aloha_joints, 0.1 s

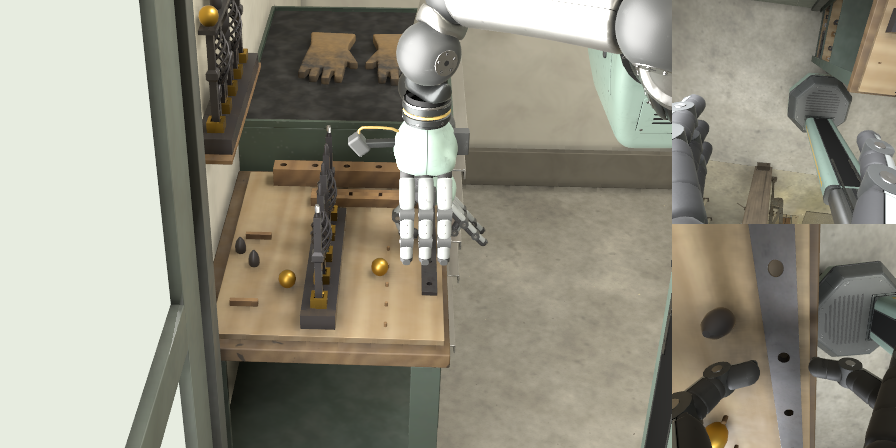R joints 77 45 -124 113 -51 -24 -26, 364 -226 888, 1 1 -100, -100 3 -1, 38, tips 0 -29 129, 23 99 133, 0 27 131, -23 101 131. L joints 154 58 -142 127 -78 28 -123, 408 338 1268, 0 0 -100, 0 -100 0, 126, tips 0 76 145, 23 -74 147, 0 -74 147, -23 -74 147. Torso joints 922. Base. Camera 479 1578 2025, 3 -85 -52, -100 -3 -1
[2.695, 1.005, -2.478, 2.212, -1.360, 0.483, -2.142, 1.00, 0.000, 0.076, 0.145, 0.023, -0.074, 0.147, 0.000, -0.074, 0.147, -0.023, -0.074, 0.147, 1.348, 0.785, -2.164, 1.980, -0.895, -0.425, -0.450, 0.30, 0.000, -0.029, 0.129, 0.023, 0.099, 0.133, 0.000, 0.027, 0.131, -0.023, 0.101, 0.131, 0.922, 0.000, 0.000, 0.000]

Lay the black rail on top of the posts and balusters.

[2.695, 1.005, -2.478, 2.213, -1.360, 0.482, -2.142, 1.00, 0.000, 0.076, 0.145, 0.023, -0.074, 0.147, 0.000, -0.074, 0.147, -0.023, -0.074, 0.147, 1.323, 0.776, -2.168, 1.951, -0.869, -0.432, -0.472, 0.30, 0.000, -0.028, 0.129, 0.023, 0.102, 0.129, 0.000, 0.027, 0.131, -0.023, 0.103, 0.129, 0.922, 0.000, 0.000, 0.000]
